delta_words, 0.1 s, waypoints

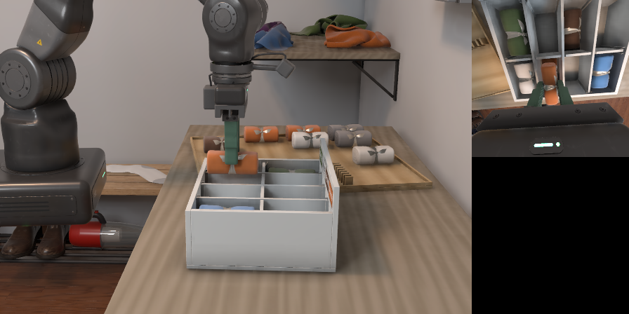R -6 289 1013, 0 100 0, -6 0 -100, 28. Base. Camera 419, 0 28 96, 100 0 0

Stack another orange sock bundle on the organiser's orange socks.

R down 30 ccw 1 close 13 B500501500
